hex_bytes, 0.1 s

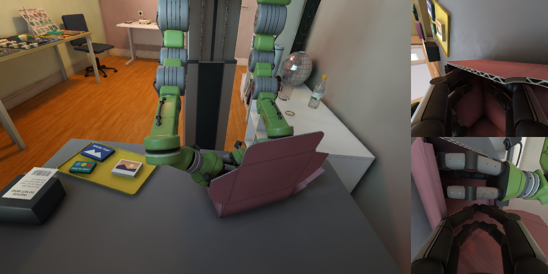R 108 448 430, 75 62 25, 58 -79 21, 0, tips 19 -7 148, 18 6 145, -18 6 145, -18 -7 147. L 67 511 488, -75 64 -16, 63 77 11, 23, tips 18 20 147, 18 -20 147, -18 -20 146, -18 19 147. Base. Camera 541, 3 57 82, 100 -6 0

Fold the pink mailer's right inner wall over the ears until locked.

8057DE824800800800FF78008008008008008008008008008008008008067FD7FD800800800D0B800800800800800800800800800800800800800800800
